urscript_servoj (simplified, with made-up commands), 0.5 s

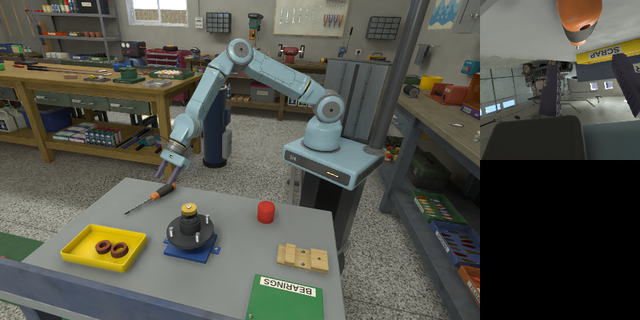R joints 49 60 37 93 30 -3 104, 699 -228 63, 70 9 -71, -14 99 -1, 51. Torso joints 577. Camera 1024 470 505, -63 -63 -46, -72 70 3
servoj([0.8583, 1.0553, 0.6515, 1.6185, 0.5174, -0.0462, 1.8149])
rq_move(76)
set_torso([0.577])

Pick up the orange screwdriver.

servoj([0.8684, 1.0901, 0.6697, 1.6108, 0.5071, -0.0676, 1.8080])
